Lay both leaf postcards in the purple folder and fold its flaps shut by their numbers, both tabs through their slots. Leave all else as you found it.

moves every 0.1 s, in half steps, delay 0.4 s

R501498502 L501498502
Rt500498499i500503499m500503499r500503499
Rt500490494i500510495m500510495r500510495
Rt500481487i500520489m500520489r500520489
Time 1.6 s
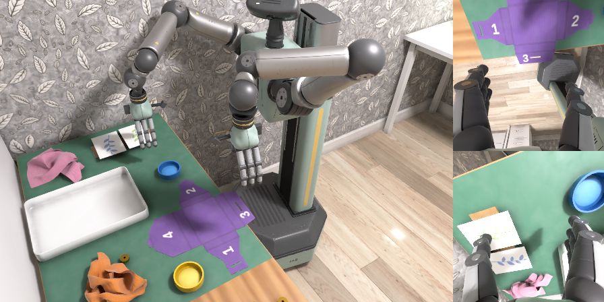C540 R415711532500600501532501405126t500425645i523574647m500574647r477574647e445622600 L504681453500600501469499595126t500576645i523426647m500426647r477426647e580604464

Rt500476482i500523485m500523485r500523485
Rt500480484i500519486m500519486r500519486
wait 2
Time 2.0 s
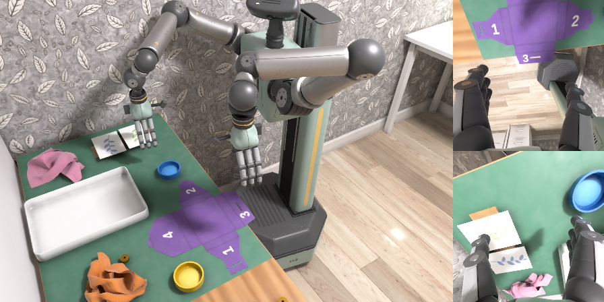C540 R415711532500600501532501405126t500420643i523579644m500579644r477579644e445622600 L504681453500600501469499595126t500576645i523426647m500426647r477426647e579604463

hold
R499498507t500501500i500499500m500499500r500499500
R481488532500492500500t500504504i500495503m500495503r500495503
R462478559498484501500t500508507i500492504m500492504r500492504 L502498504
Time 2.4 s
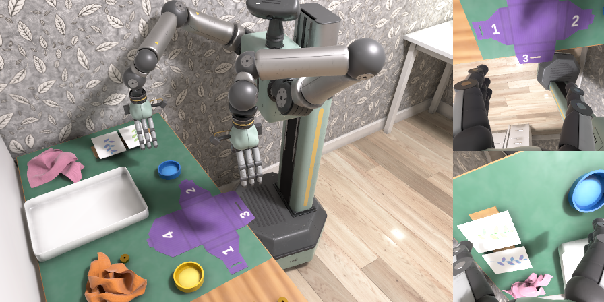C540 R415711532500600501532501405126t500399627i523600630m500600630r477600630e445622600 L504681453500600501469499595126t500576645i523426647m500426647r477426647e579604463

R454474571498482501500t500510509i500494503m500494503r500494503
R453474574498482501500t500507506i500495503m500495503r500495503
R502498504500500500500t500505504i500495504m500495504r500495504
Rt500501501i500500501m500500501r500500501
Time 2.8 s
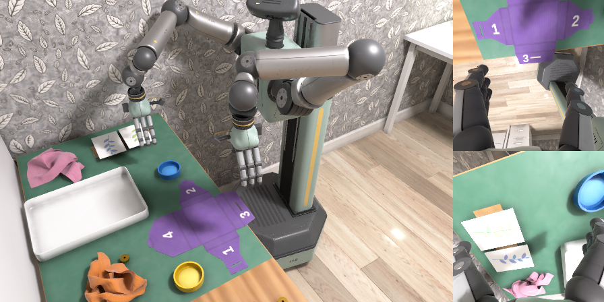C540 R412710536500600501536501407126t500400627i523596632m500596632r477596632e445622602 L504681453500600501469499595126t500576645i523426647m500426647r477426647e579604463

R499500503t500503502i500499501m500499501r500499501
Rt500504502i500498501m500498501r500498501
Rt500504502
Rt500503502i500497501m500497501r500497501
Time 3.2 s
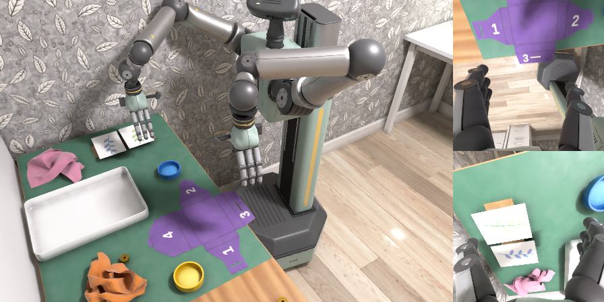C540 R409708541500600500540500408126t500408634i523590636m500590636r477590636e444620607 L504681453500600501469499595126t500576645i523426647m500426647r477426647e580604463

Rt500505504i500497502m500497502r500497502 E489497
Rt500507504i500496502m500496502r500496502 E467492
E437484
Rt500506503i500497502m500497502r500497502 E406477
E378470
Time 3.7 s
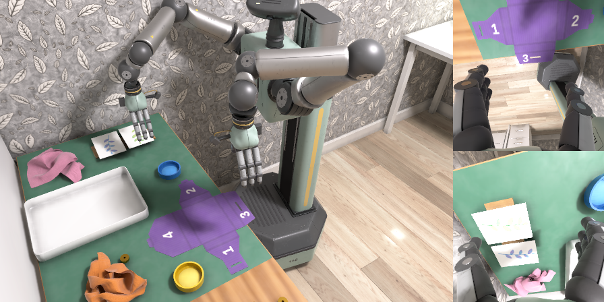C540 R409708541500600500540500408126t500411636i523588638m500588638r477588638e444620607 L504681453500600501469499595126t500576645i523426647m500426647r477426647e579604463

E358465
Ri500499501m500499501r500499501 E346461
E342460
Rt500501501 E348462
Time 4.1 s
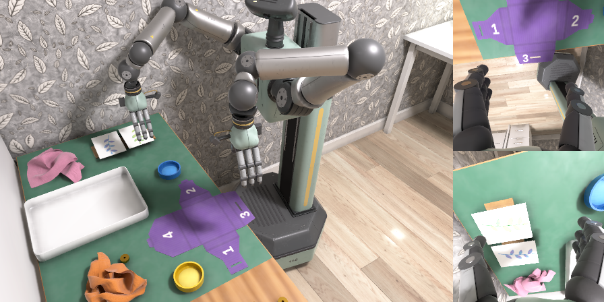C540 R409708541500600500540500408126t500418640i523584640m500584640r477584640e444620607 L504681453500600501469499595126t500576645i523426647m500426647r477426647e579604463

E363466
E387472
E418479
E452488
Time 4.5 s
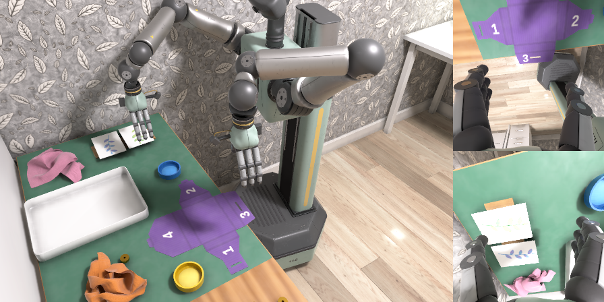C540 R409708541500600500540500408126t500420641i523583641m500583641r477583641e444620607 L504681453500600501469499595126t500576645i523426647m500426647r477426647e580604463

hold
hold
hold
hold
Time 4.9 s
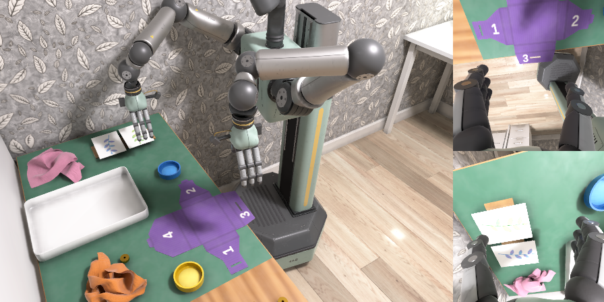C540 R409708541500600500540500408126t500421642i523583641m500583641r477583641e444620607 L504681453500600501469499595126t500576645i523426647m500426647r477426647e580604463

hold
hold
hold
Rt500490494i500505497m500505497r500505497
